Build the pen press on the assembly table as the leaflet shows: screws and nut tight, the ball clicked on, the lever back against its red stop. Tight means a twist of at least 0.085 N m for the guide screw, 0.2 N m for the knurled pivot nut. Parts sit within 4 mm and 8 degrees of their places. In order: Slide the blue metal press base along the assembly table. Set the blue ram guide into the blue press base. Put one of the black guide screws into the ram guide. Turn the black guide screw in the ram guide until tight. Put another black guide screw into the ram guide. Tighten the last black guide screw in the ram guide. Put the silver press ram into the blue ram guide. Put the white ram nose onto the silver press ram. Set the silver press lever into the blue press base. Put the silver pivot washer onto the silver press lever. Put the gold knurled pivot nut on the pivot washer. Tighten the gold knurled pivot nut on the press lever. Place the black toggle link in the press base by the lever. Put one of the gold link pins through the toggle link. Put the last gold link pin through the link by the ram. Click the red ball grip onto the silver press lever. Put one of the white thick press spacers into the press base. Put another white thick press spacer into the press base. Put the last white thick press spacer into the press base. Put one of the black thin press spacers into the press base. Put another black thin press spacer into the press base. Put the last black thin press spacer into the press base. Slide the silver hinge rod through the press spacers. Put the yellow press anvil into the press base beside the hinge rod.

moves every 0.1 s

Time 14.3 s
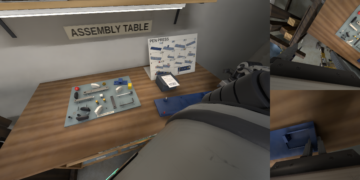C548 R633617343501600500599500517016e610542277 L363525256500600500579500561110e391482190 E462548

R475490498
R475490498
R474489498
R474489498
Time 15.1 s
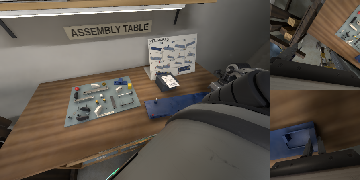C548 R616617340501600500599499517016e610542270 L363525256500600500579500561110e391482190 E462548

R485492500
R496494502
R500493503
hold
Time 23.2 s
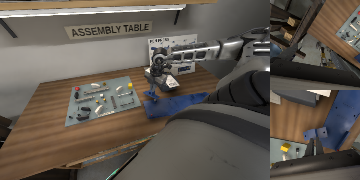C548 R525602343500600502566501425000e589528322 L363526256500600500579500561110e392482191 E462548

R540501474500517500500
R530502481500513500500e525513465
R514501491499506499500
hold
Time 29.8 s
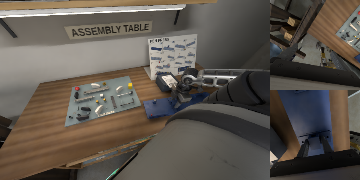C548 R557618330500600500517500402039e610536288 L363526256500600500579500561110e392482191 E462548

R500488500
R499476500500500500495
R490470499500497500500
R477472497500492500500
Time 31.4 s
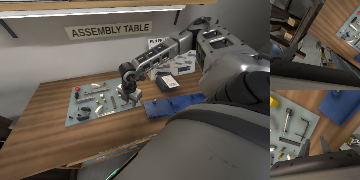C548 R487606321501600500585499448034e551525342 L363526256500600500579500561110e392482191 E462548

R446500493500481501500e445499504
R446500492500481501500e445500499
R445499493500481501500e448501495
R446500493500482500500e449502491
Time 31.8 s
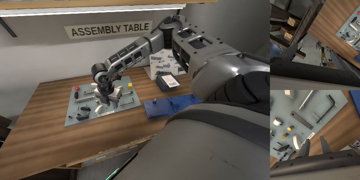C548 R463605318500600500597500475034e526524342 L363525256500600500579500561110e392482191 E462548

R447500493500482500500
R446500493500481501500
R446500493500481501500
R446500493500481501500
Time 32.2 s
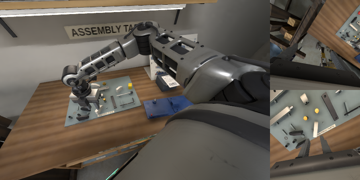C548 R439605315500600500600500503034e504527335 L363526256500600500579500561110e392482191 E462548

R447500493500481501500
R450501494501483500500
R465508497501488500500
R481514499500493501500
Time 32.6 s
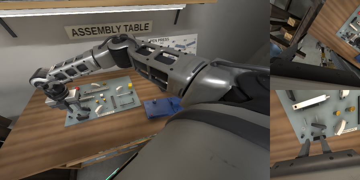C548 R418606312501600500596499528034e487533323 L363526256500600500579500561110e392482191 E462548

R493511501
hold
R500501501
hold
hold
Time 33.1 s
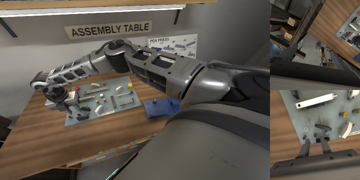C548 R416609312500600500595500530034e485535321 L363526256500600500579500561110e392482191 E462548

hold
R501508501
R501515502501500500500
R500515502
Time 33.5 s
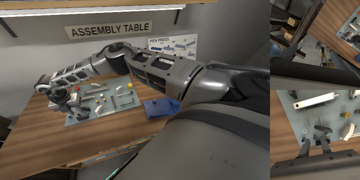C548 R417613313500600501595500530034e485537321 L363526256500600500579500561110e392482191 E462548

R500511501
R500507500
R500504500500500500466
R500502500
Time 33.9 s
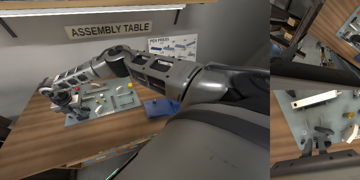C548 R417616313500600501595500530008e485539320 L363526256500600500579500561110e392482191 E462548

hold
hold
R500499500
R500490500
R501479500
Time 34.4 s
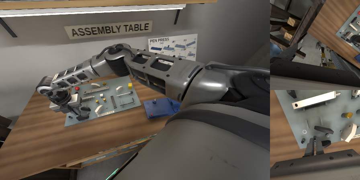C548 R417613313500600501595500530008e485538320 L363526256500600500579500561110e392482191 E462548

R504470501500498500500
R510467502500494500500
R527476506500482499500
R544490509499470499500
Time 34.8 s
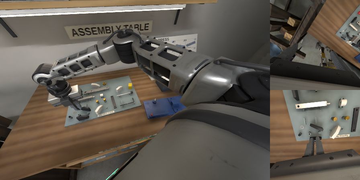C548 R425602315500600501588500548008e492529327 L363526256500600500579500561110e392482191 E462548

R552498511499465500500
R554500511500464500500
R553500511500464499500
R554501511500464499500e548491517
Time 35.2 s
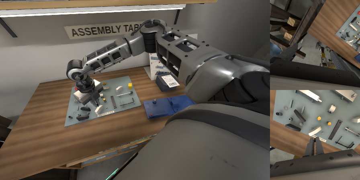C548 R449601319499600501550500587008e513526339 L363526256500600500579500561110e392482191 E462548

R554501511500464499500
R554501511499464499500
R554501512500464499500
R554501511500464499500
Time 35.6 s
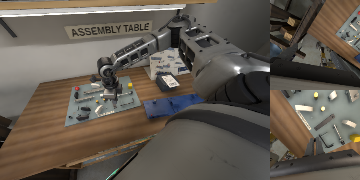C548 R473601324499600501497499600008e536524343 L363526256500600500579500561110e392482191 E462548

R553500511500464499500
R553500511500464499500
R553501511500464499500
R553501511500464500500
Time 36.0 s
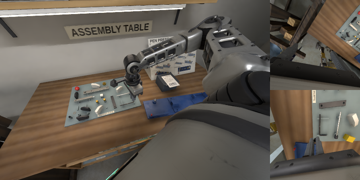C548 R496602328499600500445499584008e562524339 L363526256500600500579500561110e392482191 E462548

R553500510499464499500
R553500511500464499500
R553500511500464499500
R554500511500464499500
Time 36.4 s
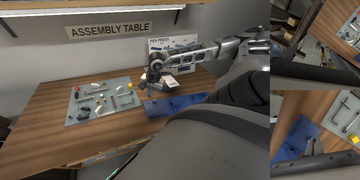C548 R520601333499600500410500543008e587528325 L363526256500600500579500561110e392482191 E462548

R554500511500463499500
R553500511500463500500
R553500511500464500500e529516452
R552502511500465499500
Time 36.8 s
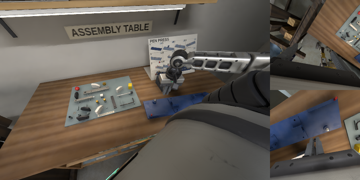C548 R544602337499600499401499489008e604534303 L363526256500600500579500561110e392482191 E462548

R544508509500470499500
R534514507500477499500
R518519505500487500500
R505521501500495500500
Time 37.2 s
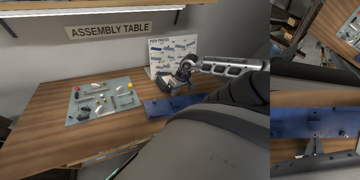C548 R556609340500600499408499462008e608535293 L363526256500600500579500561110e392482191 E462548

R500513500
hold
hold
hold
hold
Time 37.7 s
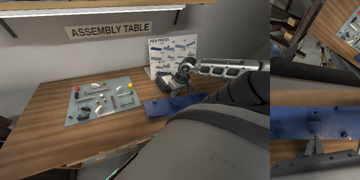C548 R556611340500600499408500461008e608535294 L363526256500600500579500561110e392482191 E462548

R500501500501492500500e500502499
R500504499501484500500
R500507499500484500500
R500509500500487500500
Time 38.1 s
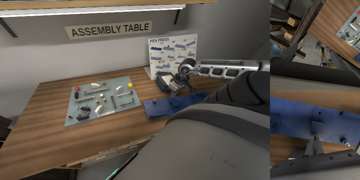C548 R556613340500600500417500444008e607535295 L363526256500600500579500561110e392482191 E462548

R501510500500492500500
R500508499e498493506
R500505500e498495505
hold
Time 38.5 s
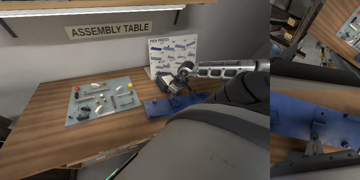C548 R556616339500600500420500440008e607533297 L363526256500600500579500561110e392482191 E462548

R500500500
hold
hold
R500502500
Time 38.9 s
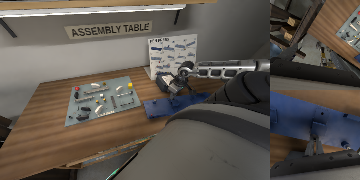C548 R556616339500600500420500440008e607533297 L363526256500600500579500561110e392482191 E462548

R500505500500504500500e499495504
R499504500500522500500
R499503500500543500500
R498503500500552500500
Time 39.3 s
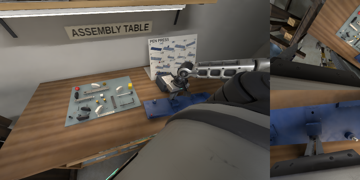C548 R556617339500600500402500479008e606532298 L363526256500600500579500561110e392482191 E462548

R498503500500554500500e499504501
R498503500500554500500
R498503500500554500500
R498503501500555500500e499504501
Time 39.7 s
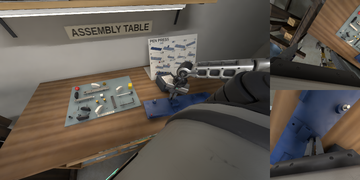C548 R555616340501600500418501557008e606532298 L363526256500600500579500561110e392482191 E462548

R498503501500555500500
R498503501500554500500
R498503501500554500500
R498503501501554500500
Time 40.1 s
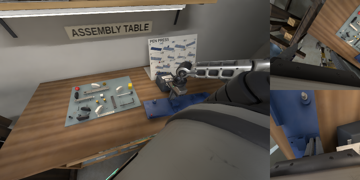C548 R555617340501600499487501599008e606533299 L363526256500600500579500561110e392482191 E462548

R499503502501554501500
R499503502500555501500
R499503502500555500500e500504500
R499503502500554500500
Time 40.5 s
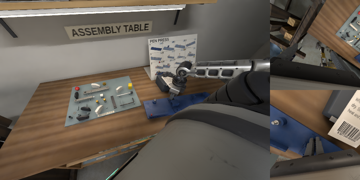C548 R555616340501600499564500577008e606533299 L363526256500600500579500561110e392482191 E462548

R500503501501554501500
R500503501501555500500
R500503501500555500500
R500503501500554500500
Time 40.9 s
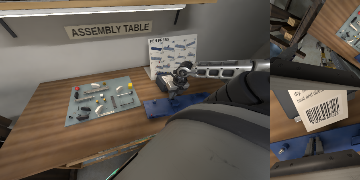C548 R556616341500600499600500506008e606534298 L363526256500600500579500561110e392482191 E462548

R500503501501554500500
R500503501501555500500
R500503500500555500500
R500503500500554500500
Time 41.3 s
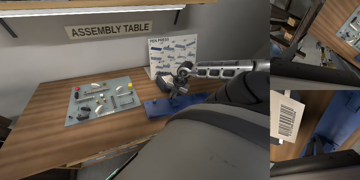C548 R556616340500600500572500431008e606533298 L363526256500600500579500561110e392482191 E462548

R500503500501554500500
R500503500501554500500
R500503499500555500500e501505497
R499503499500555501500
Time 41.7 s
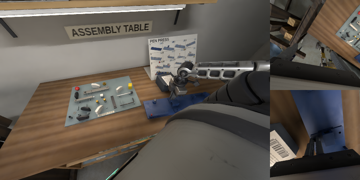C548 R556617340500600500498500400008e607534297 L363526256500600500579500561110e392482191 E462548

R499503499500551501510
R499503500500531500500
R500502500500511500500
hold
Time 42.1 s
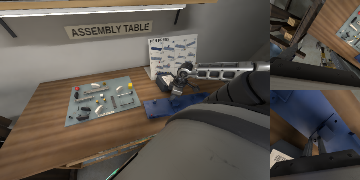C548 R556617340500600500460500408018e607535296 L363526256500600500579500561110e392482191 E462548

R500499500500496500500
R500499500500476500500e499500501
R500500500500456500500
R500500500500448500500e500497501
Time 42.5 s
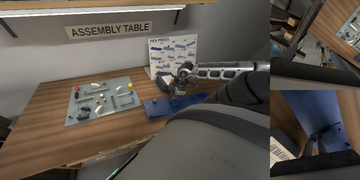C548 R556617340500600500504500400018e607534297 L363526256500600500579500561110e392482191 E462548

R499500500500446500500
R500500500500445500500e500497501
R500500501500445500500
R499500501500446500500e500499501
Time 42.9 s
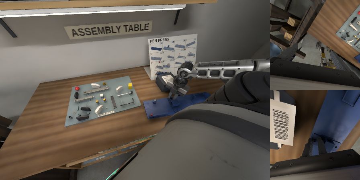C548 R556617340500600500577500436018e606532298 L363526256500600500579500561110e392482191 E462548

R499500500500446500500
R500500500500445500500
R500500500500445500500
R500500500500446500500e499499501
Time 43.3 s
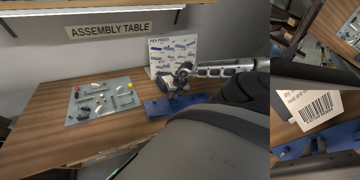C548 R556617340500600500599500514018e606531299 L363526256500600500579500561110e392482191 E462548

R500500500500446500500
R500500500500446500500
R500500500499445500500e499500501
R500499500499445500500
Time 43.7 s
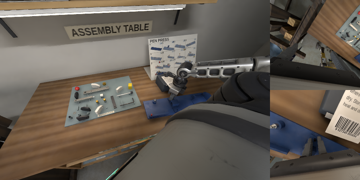C548 R556617340500600499556500583018e606531299 L363526256500600500579500561110e392482191 E462548

R500499500500446500500
R499500500500446500500
R499500500500445500500e499499501
R500500500500445500500
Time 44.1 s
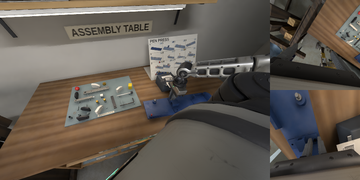C548 R556617340501600500476500597018e606529300 L363526256500600500579500561110e392482191 E462548

R500500500499446500500
R500500500499446500500e499498501
R500500501500446501500
R500500500500446500500
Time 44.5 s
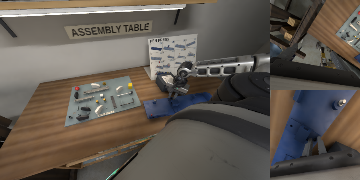C548 R556617340500600500413500549018e605528300 L363526256500600500579500561110e392482191 E462548

R500500500500445500500e501500501
R499500500500445500500
R500500500500446500500
R500500500500446500500
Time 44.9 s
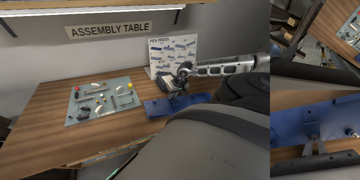C548 R555617340500600500405500468018e605527301 L363526256500600500579500561110e392482191 E462548

R500500500500449500500e500500501
R500500500500468500500
hold
hold
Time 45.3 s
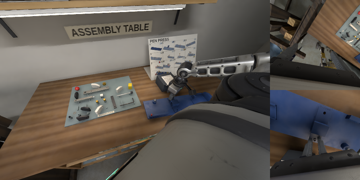C548 R555617340500600500424500434018e605527301 L363526256500600500579500561110e392482191 E462548

hold
R500500500500500500482
hold
hold
hold
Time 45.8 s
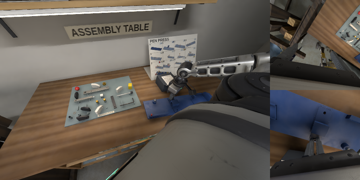C548 R555617340500600501424500435009e605527301 L363526256500600500579500561110e392482191 E462548

R500500500500512500500
R500500500500535500500
R500500500500550500500e501503500
R500500499500554500500
